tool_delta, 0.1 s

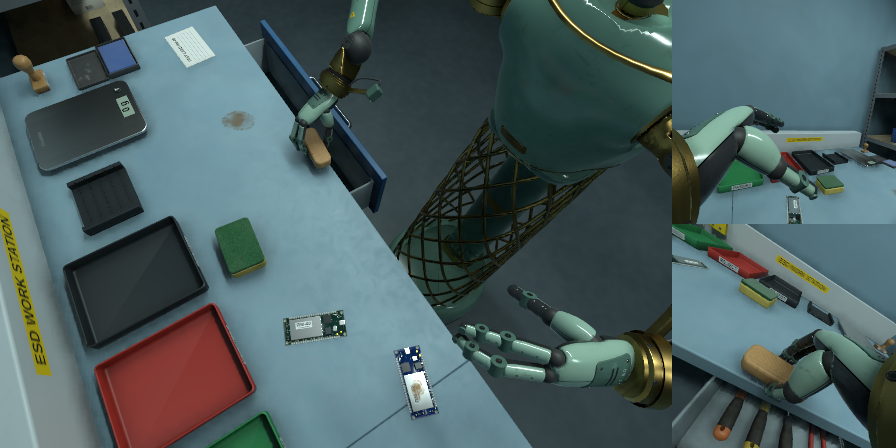R -28 619 474, 3 95 -31, -91 -11 -41, 31, tips 13 17 104, 17 61 105, 4 61 105. L 167 365 79, -65 43 62, 76 40 51, 81, tips 13 10 103, 18 -89 104, 3 -89 105. Camera 645, 2 90 43, 100 -2 0

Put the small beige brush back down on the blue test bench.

R507503488499500503485t501516497i500490497m500495498 L500500500
